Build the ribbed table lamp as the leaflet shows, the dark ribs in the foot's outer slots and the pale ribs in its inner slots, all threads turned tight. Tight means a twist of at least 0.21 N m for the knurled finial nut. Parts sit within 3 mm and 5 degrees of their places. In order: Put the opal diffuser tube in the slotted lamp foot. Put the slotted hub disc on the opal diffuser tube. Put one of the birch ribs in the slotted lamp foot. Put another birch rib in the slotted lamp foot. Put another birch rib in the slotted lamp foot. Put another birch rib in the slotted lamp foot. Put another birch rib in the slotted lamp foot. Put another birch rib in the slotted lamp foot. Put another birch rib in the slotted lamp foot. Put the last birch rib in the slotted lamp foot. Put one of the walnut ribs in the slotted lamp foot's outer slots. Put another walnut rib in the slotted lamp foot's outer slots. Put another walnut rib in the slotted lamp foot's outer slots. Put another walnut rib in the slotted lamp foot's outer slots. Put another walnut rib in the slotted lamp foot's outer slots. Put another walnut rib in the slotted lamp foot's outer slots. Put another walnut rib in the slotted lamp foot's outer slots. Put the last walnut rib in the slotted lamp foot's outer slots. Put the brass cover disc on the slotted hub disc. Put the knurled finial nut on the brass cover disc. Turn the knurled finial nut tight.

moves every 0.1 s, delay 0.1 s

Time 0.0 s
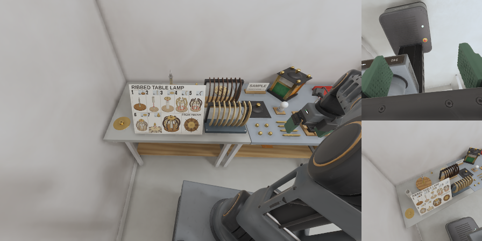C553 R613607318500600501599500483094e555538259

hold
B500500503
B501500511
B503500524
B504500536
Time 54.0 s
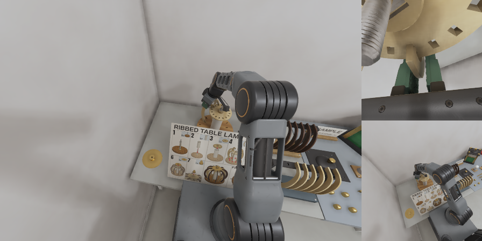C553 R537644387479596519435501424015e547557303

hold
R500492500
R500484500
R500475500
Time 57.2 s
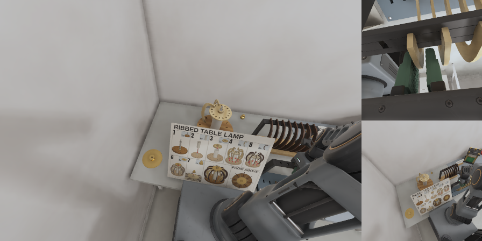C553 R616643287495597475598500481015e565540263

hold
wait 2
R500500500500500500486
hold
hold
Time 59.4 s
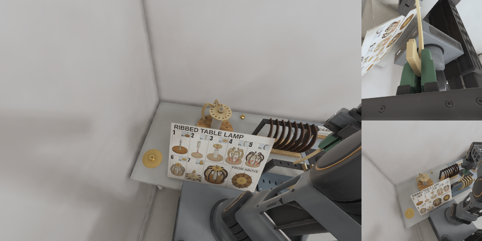C553 R609596303479597486555500417005e554538257

R479503559501509500500
R473509550501508500500
R464513536501508501500
R455515526501507501500
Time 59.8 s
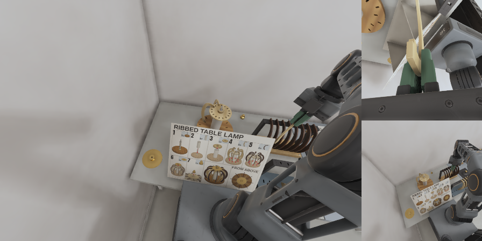C553 R599598322477597488546500411005e557539263

R448515520501505500500
R444514520
R444512522500502501500
R445512526500503501500
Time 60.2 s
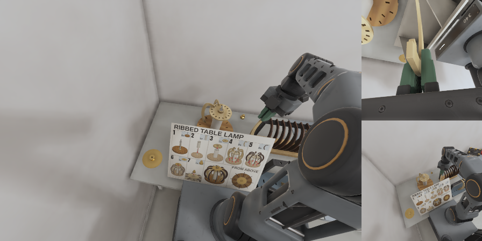C553 R574605333476597490540501408005e552538262

R446513528500504501500
R446513529501506501500
R447513531501510500500
R449516532501514500500
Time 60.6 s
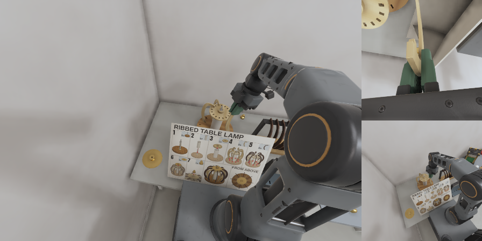C553 R550610345475597493531501405005e550539269

R450521534501516501500
R459527536500514501500
R471534539500511500500
R482540537501508500500
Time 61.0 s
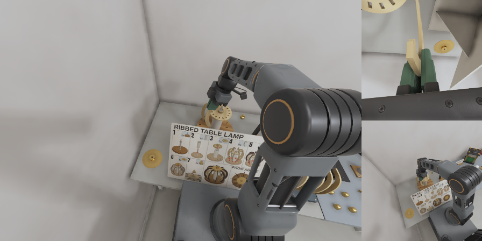C553 R533621361474597498511500401005e547544283

R493541530
R499536520
R501528510
R501517503
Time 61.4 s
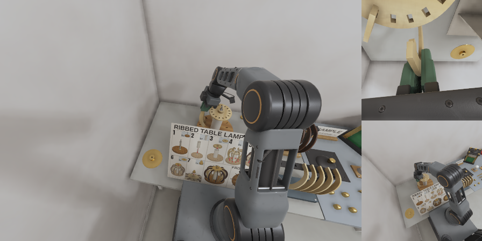C553 R531636370474596499508501400005e546550295

R501507500
R500502500
hold
hold
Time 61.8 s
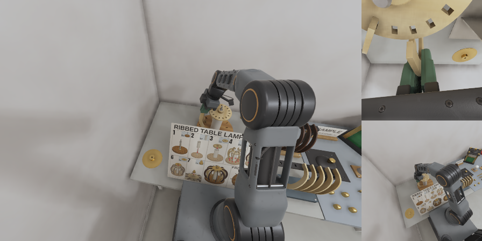C553 R531638370474596500507502400005e546551295

R500504500
R499508500
R499510500
R500510500
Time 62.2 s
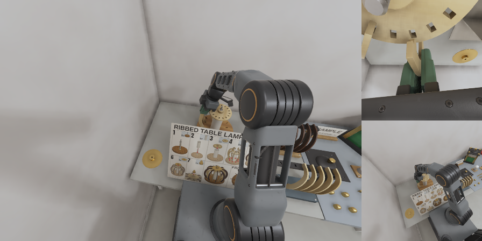C553 R531641370474597499507501400005e546552297

R500510500
R500509500
hold
hold
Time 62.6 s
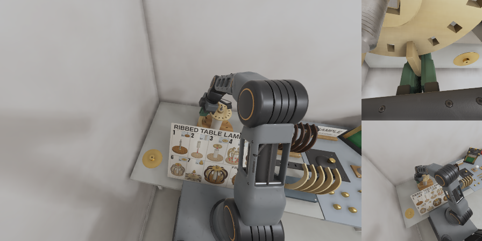C553 R531644371474596500507502400005e546553298

R500502500500500500510
hold
hold
hold
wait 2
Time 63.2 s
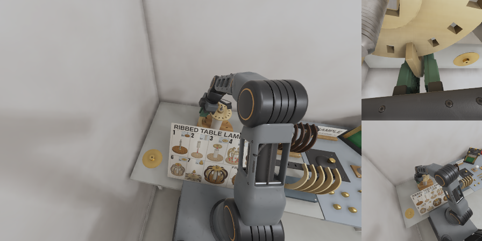C553 R531644370474596499507501400014e546553298

hold
hold
R500492500
R500484500
R500475500
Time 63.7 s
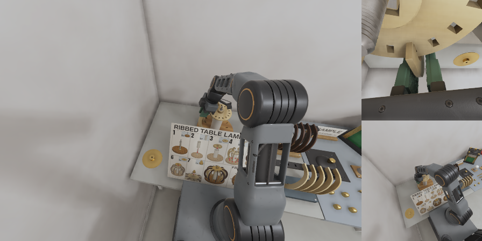C553 R531643370474596499507501400015e546552298

R501469499
R505466495500499500500
R512467489500496500500
R524470479499492500500
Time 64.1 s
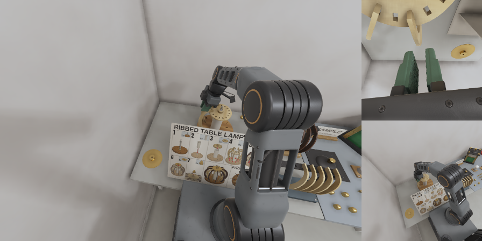C553 R532629369474596500509502400015e547547290

R534474468499488500500
R541479462500485501500
R544483460500484500500
R545488460499483500500
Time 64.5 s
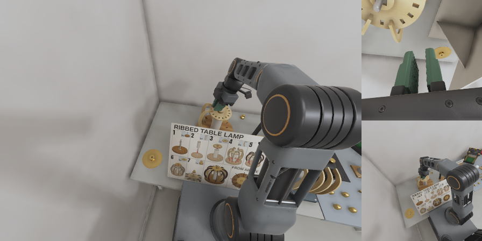C553 R548618355474596495527502404015e551541277

R545490459499482500500
R546493458499481499500
R546495457499481499500
R546497458499481500500
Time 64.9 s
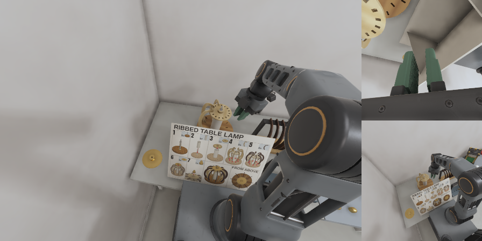C553 R568614337477597488552502415015e553539266

R546498458499480500500
R546501458500480499500
R546503457500480499500
R546505458499479499500
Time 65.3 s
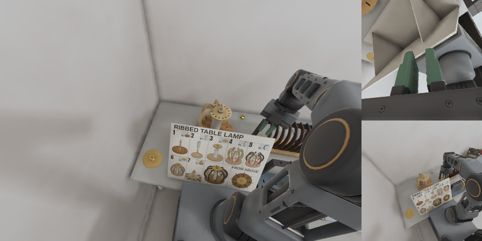C553 R585613320481597483572502431015e553538261

R547508458499478499500
R546511458499479499500
R545514458499480499500
R542520461499481499500
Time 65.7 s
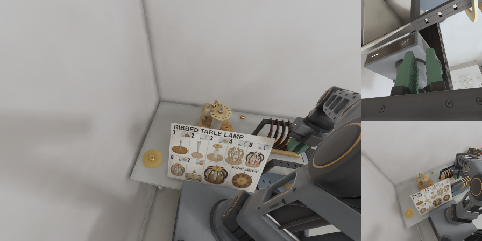C553 R605617302488597478590501456015e555538258

R538527465499483499500
R527532474499488499500
R516535484499493500500
R508537493
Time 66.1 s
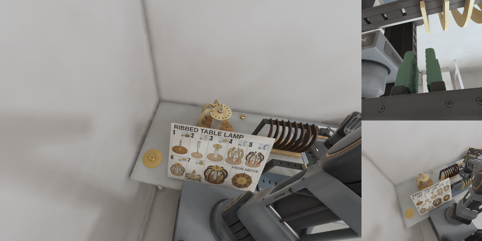C553 R621629286495597475598500480015e563539261

R503536499500499499500
R500527500
R499518500
R500509500
